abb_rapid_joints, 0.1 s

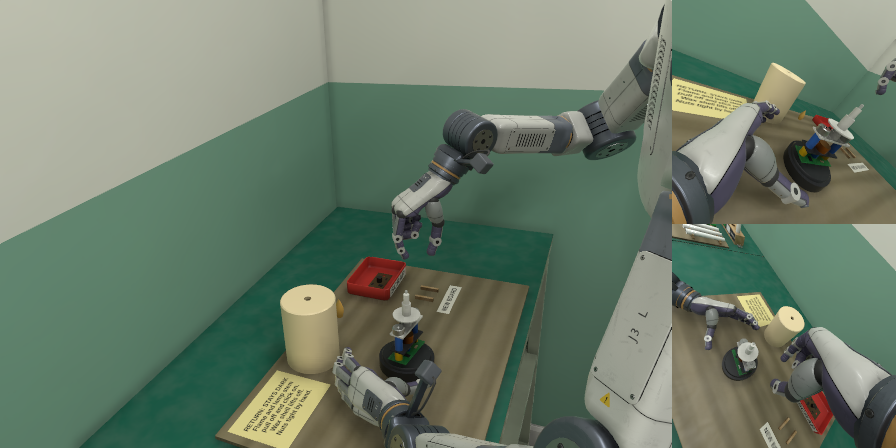R joints 22 43 -44 119 39 -65 21, 453 -121 208, -6 7 -100, 83 55 -1, 19, tips 15 23 125, 15 70 125, 6 43 74, -10 40 66, -22 39 59. L joints 11 25 -54 66 5 26 90, 464 21 52, 8 -94 -33, -99 -3 -16, 96, tips 15 26 115, 21 -119 116, 4 -120 117, -13 -120 113, -28 -116 93. Torso joints 868. Base. Camera 181 748 696, 40 -81 -43, -91 -42 -6
T_ROB_R: MoveAbsJ [22.2,42.6,-43.7,119.3,39.3,-65.3,21.3], vmax, fine, tool0;
T_ROB_R: g_MoveTo 18.7;
T_ROB_R: Set_thumb [15.1,23.1,124.5];
T_ROB_R: Set_index [15.4,70.5,125.2];
T_ROB_R: Set_middle [6.1,43.2,74.3];
T_ROB_R: Set_ring [-9.8,39.9,66.1];
T_ROB_R: Set_little [-21.5,39.3,59.1];
T_ROB_L: MoveAbsJ [10.9,25.0,-54.3,66.3,5.3,26.4,90.2], vmax, fine, tool0;
T_ROB_L: g_MoveTo 96.0;
T_ROB_L: Set_thumb [15.2,25.6,115.2];
T_ROB_L: Set_index [21.1,-118.5,116.0];
T_ROB_L: Set_middle [4.5,-119.8,117.4];
T_ROB_L: Set_ring [-12.9,-120.1,113.2];
T_ROB_L: Set_little [-28.0,-116.4,92.7];
Set_torso [868.0];
Set_base [0.0,0.0,0.0];

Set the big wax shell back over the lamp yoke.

T_ROB_R: MoveAbsJ [17.6,47.5,-40.5,123.6,31.1,-66.2,28.3], vmax, fine, tool0;
T_ROB_R: g_MoveTo 18.8;
T_ROB_R: Set_thumb [15.1,22.9,124.5];
T_ROB_R: Set_index [15.1,70.7,125.1];
T_ROB_R: Set_middle [6.0,43.3,74.6];
T_ROB_R: Set_ring [-9.8,39.9,66.3];
T_ROB_R: Set_little [-21.4,39.3,59.1];
T_ROB_L: MoveAbsJ [13.6,22.6,-51.3,58.7,9.8,32.7,95.1], vmax, fine, tool0;
T_ROB_L: Set_thumb [15.2,25.7,115.1];
T_ROB_L: Set_index [21.1,-119.3,116.3];
T_ROB_L: Set_middle [4.5,-119.6,117.4];
T_ROB_L: Set_ring [-12.8,-120.3,113.2];
T_ROB_L: Set_little [-27.9,-116.4,92.7];
Set_base [-0.1,-0.1,0.0];
